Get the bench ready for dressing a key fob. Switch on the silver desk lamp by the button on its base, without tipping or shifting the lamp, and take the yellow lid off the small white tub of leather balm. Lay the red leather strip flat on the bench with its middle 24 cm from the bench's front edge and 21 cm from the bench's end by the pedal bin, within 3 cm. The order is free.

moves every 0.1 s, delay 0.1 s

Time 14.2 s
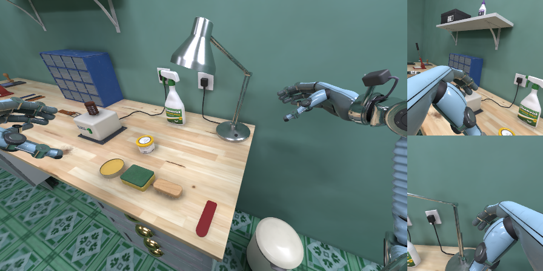C537 R562548353423558526525491596108t516523626i525655627m507655627r489656622l472656603e603591268 L422543311552564557559521422108t516477626i525345627m507345627r489344622l472344603e385515190

hold
Re507494493
Re518485482
Re524477476
Re524474474
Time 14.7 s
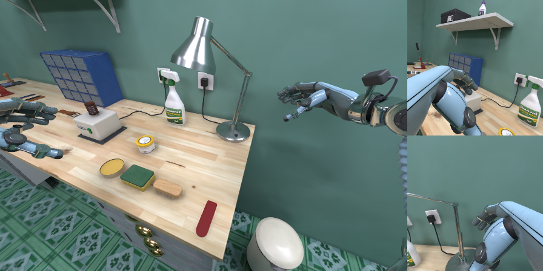C537 R562548353423558526525491596108t516523626i525655627m507655627r489656622l472656603e609585262 L422543311552564557559521422108t516477626i525345627m507345627r489344622l472344603e385515190

Re521472475
Re519470477
Re517469479
Re515468480
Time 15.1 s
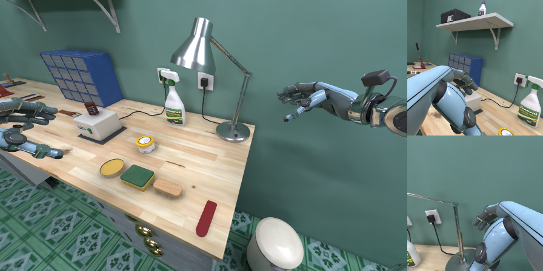C537 R562548353423558526525491596108t516523626i525655627m507655627r489656622l472656603e616575254 L422543312552564557559521422108t516477626i525345627m507345627r489344622l472344603e385514190

Re511474485
hold
hold
hold
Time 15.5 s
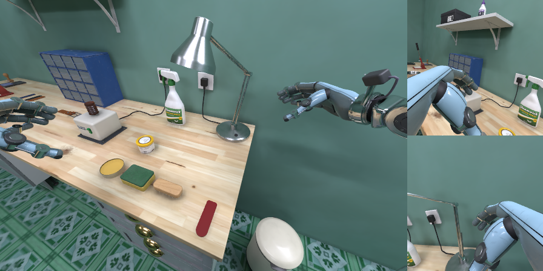C537 R562548353423558526525491596108t516523626i525655627m507655627r489656622l472656603e621565248 L422543311552564557559521422108t516477626i525345627m507345627r489344622l472344603e385515190

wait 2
Ri498500500m499490502r500497501
Ri495500500m498459499r499473504l501488509
Ri493500500m499433480r500429489l505449516
Ri493500500m501430458r501418463l508415493
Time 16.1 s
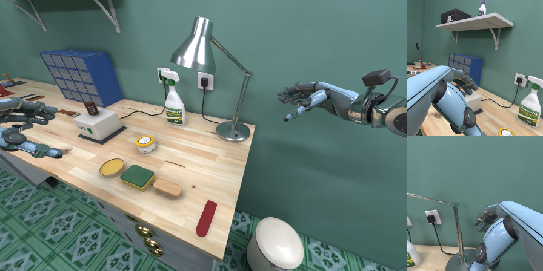C537 R562548353423558526525491596103t516523626i522655627m505628628r488639626l473649609e621565248 L422543311552564557559521422108t516477626i525345627m507345627r489344622l472344603e385515190

Ri496500500r501440449l507421456
Rr502475461l503457449
Rm501496492r501494486l501490465
Rt500500499m501497493r501499497l501499491
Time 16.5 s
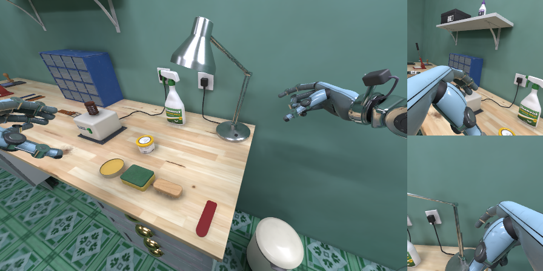C537 R562548353423558526525491596076t516522626i516655627m506572588r489565578l479561577e621565248 L422543311552564557559521422108t516477626i525345627m507345627r489344622l472344603e385515190

Rt500499499r500499497l502500497
Rt500500499r500499497l501500497
Rt500498499l501500497 Lr499512503l500503502
Rr500500498 Lr499548501l502530515
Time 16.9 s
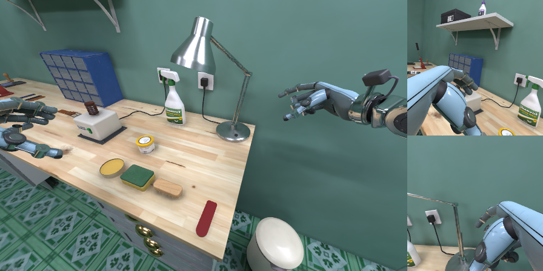C537 R562548353423558526525491596070t516526627i516655627m507569581r490563573l479560564e621565248 L422543311552564557559521422108t516477626i525345627m507345627r489344622l472344603e385515190

Rl501500499 Li501500500r500579478l507571508
Lr502576450l509587473
Rt500497500 Lr501543455l504560449
Lr501512473l502524457
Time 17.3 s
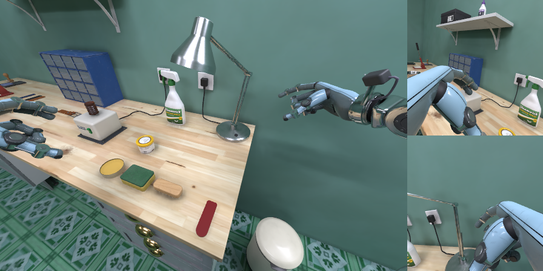C537 R562548353423558526525491596070t516526627i516655627m507569581r491563572l480560563e621565248 L422543311552564557559521422108t516477626i526345627m507345627r488423602l478415611e385515190

Lr501502491l501504481
Lr501502496l502501496
Lr501501497l502500497
R497502497500498500500t500508501i500488500 L497502499502501499500t500493501i500512500m500512500r500501498l501500495
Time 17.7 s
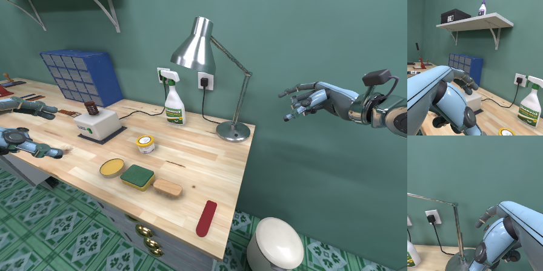C537 R562548353423558526525491596073t516523627i516655627m507569581r491563572l480560563e621565248 L422543311552564557559521422108t516477626i526345627m507345627r490437574l479440568e385515190

R491507493500493499500t500510502 L490506498504502496500t500488500
R484512489500488498500t500511500i500488500 L483511501506505493500i500512500m500512500
R479516485500485498500t500510500i500488500 L479518506508507491500t500493500
R478518484500483498500t500511499i500488500 L481524513507509491500t500498500i500505500m500505500
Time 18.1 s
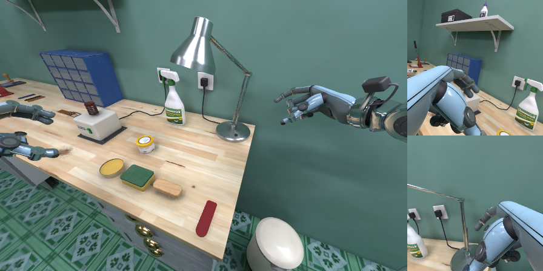C537 R558551350422559518516490598058t516532628i516643627m507569581r491563572l480560563e620566246 L418545312557558558557522421093t516467627i526357627m507357627r490437572l479440564e383524187

R479517485499483498500i500488500 L488526521504510492500e490540513
R480516486499484498500i500488500 L494526528502511494500
R478517485500484498500t500505499i500488500 L500526533500512496500t500496499
R476519484500482498500t500510500i500495500 L502526537499512498500
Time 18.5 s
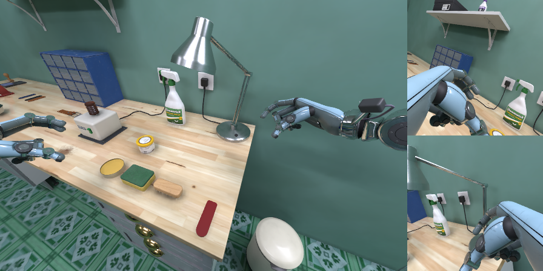C537 R549559342422562499491491599041t517542628i516628627m507569581r491563572l480560563e620568245 L413556320572546552547522415088t516466627i526362627m506361627r490437572l479440563e380540192

R475519483499481498500t500512500i500496500 L504526540498512499500t500496500
R475519483499481498500t500512500 L505526541496511499500t500499500i500502500m500502500r500500499
R475519483499481498500t499500500i500497500 L507524541495511500500t500494501i499506501m500506500r500500497l501500497
R475520483499481498500t499500500i500496500m500499497r500500497l501500497 L508524542495511502500t500498500i500502500m500502500r500499500l501500499
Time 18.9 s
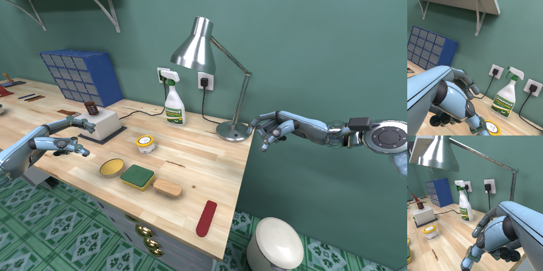C537 R538567334427565478464492593026t517553628i516621627m507570582r491563572l480560563e618573248 L416568336582545535531517406083t516462627i526362627m506362627r490437572l479440563e377542213

R474520483500481497500t499501500i500499500m500499500r500500499l501500500 L509524543495511502500t500499500i500498500m500498500r500500501
R474519482500481497500t499504500i500498500m500499497r500500498l501500498 L510524544495511502500
R474519481499481498500t499504500m500499496r500500497l500500497 L511524545494511503500r500500501e522505561
R474520482499481498500t499505499i500502500m500499500r500501501l500500501 L511523543494510503500e527511560
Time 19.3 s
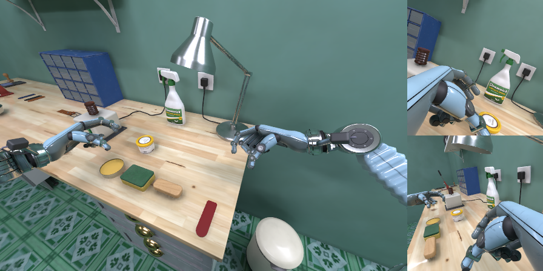C537 R527576325439567458439494579024t517553628i516618627m507569581r491563570l480560562e615576255 L420579354586548516512511401081t516460627i526363628m506363627r491437571l479440562e381540239

R474520483500481497500t499501500i500501500r500501501l501500501 L510519535495508502500e528510550
R473519482500481497500t500503500i500502500r499500503l501500502 L507513525497505502500e524507537
R473519481500482497500t499502500i500501500r499500501l501500501 L503505513499502502500
R474519481500483497500 L501502504
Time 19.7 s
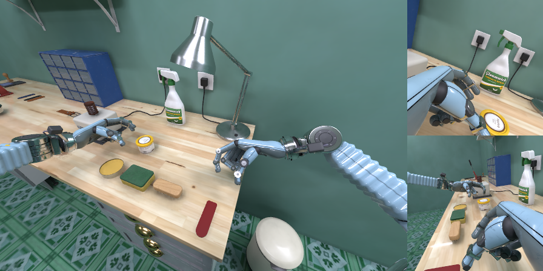C537 R515586316458569441417497556022t517556628i516619627m507569581r491563571l479560562e611579269 L425588369586551499497504400082t516460627i526362628m506362627r491437572l479440562e394545262

R478515485500486498500
R484511489500489499500
R492506494500494499500
R498502498 L500499499
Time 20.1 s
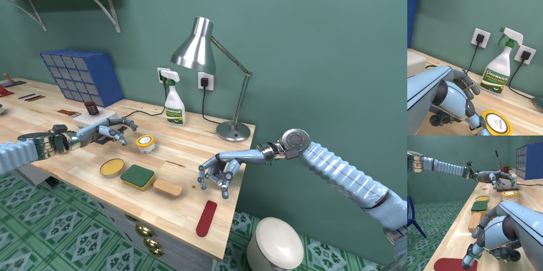C537 R507592309472569433407499538021t517557628i516620627m507569581r490563572l479560563e606581276 L425588370586552500498504400082t516460627i526362628m506362627r491437572l479440562e394545262

hold
hold
R497507492
R493515484
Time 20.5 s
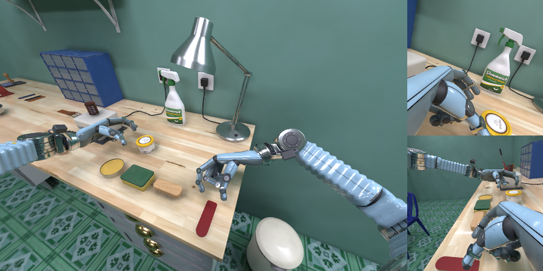C537 R507593309473570434407500538021t517557628i516620627m507569581r490563572l479560563e606581276 L425588369586552500498504400082t516460627i526362628m506362627r491437572l479440562e394545262

R492520479 L500499500
R492522479
R494521485
R497516493
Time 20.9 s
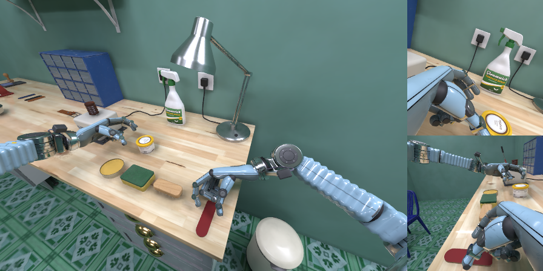C537 R504601301473570433407500538021t517557628i516620627m507569581r490563572l479560563e606585270 L425588370586552500498504400082t516460627i526362628m506362627r491437572l479440562e394545262

R500509498
hold
hold
Rt499504499i499495500
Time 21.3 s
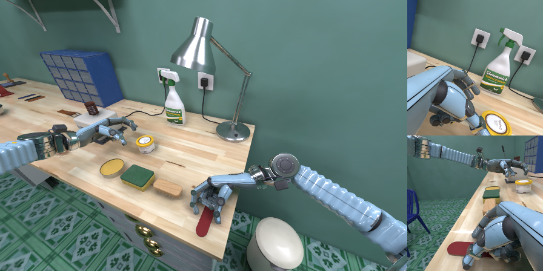C537 R503605300472570434407499538021t517557628i517620627m507569581r490563572l479560563e606587268 L425588370586552500498504400082t516460627i526362628m506362627r491437572l479440562e394545263

hold
Rt499504499
Rt499505499i500495500
Rt499505499i500495500
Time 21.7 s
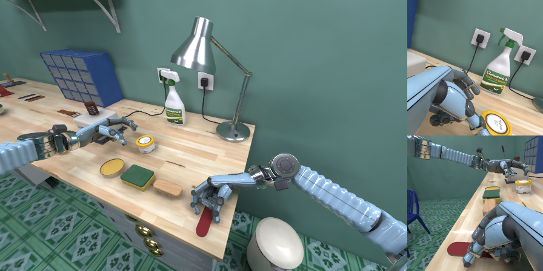C537 R503605300472570434407499538016t517561627i516617627m507569581r490563572l479560563e606587268 L425588370586552500498504400082t516460627i526362628m506362627r491437572l479440562e394545262

Rt499505499i500495500
Rt499505499i500495500
Rt499505502i500495501
Rt499505500i500495501
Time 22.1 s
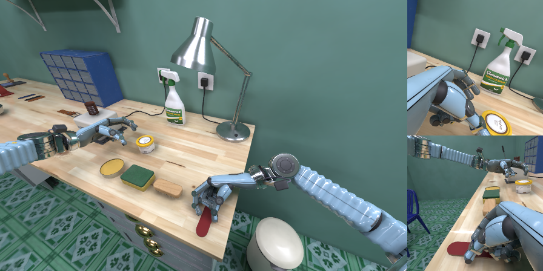C537 R503605300472570434407499538008t517567626i516611627m507569581r490563572l479560563e606587268 L425588370586552500498504400082t516460627i526362628m506362627r491437572l479440562e394545262

Rt499506499i500495500
Rt499504499
Rt499503499m500500498r500500498l501500498
Rt499503500i501496499m500500497r500500497
Rt499503500i501495499m500499496r500500497l501500497
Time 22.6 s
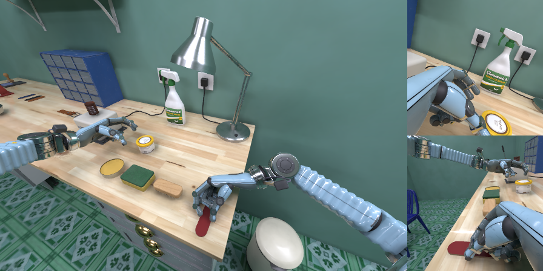C537 R503605300472570434407499538001t518572627i516609627m507569581r490563571l479560562e606587268 L425588370586552500498504400082t516460627i526362628m506362627r491437572l479440562e394545262

Rt499504500i501495499r500500497
Ri500495500m501499496r500501497l501500498
Rt498502500i500495500
R500500500l501500498
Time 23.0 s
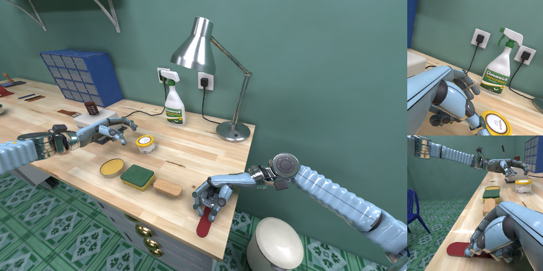C537 R503605300473570434407500538000t519575627i517606627m506567580r491562568l479561559e606587268 L425588370586552500498504400082t516460627i526362628m506362627r491437572l479440562e394545262

R500493499t498503499i501494499m501500497r499500498
R500484500i501493498m501500496
R500476502t498504498m501499496r499501498l500500498
R499473504t498505498i501492498r500501498
